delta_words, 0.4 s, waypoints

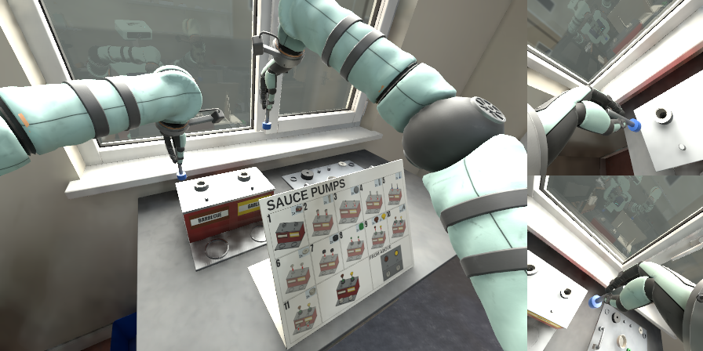R 19 127 517, -1 100 0, -31 0 95, 1, tips 13 33 104, 20 47 105, 5 46 105. L -198 253 449, 0 100 2, 66 2 -75, 2, tips 13 -33 104, 20 -49 105, 5 -45 105. Base. Head -16 21. Camera 499, 3 54 84, 100 -6 0

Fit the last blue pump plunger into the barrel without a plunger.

R right 1 close 1t501508497i499496498m500495498 L right 34 down 20 away 39 tipaway 2 cw 4 tipleft 1 close 2t501497499i499504499m500500500 B500500500
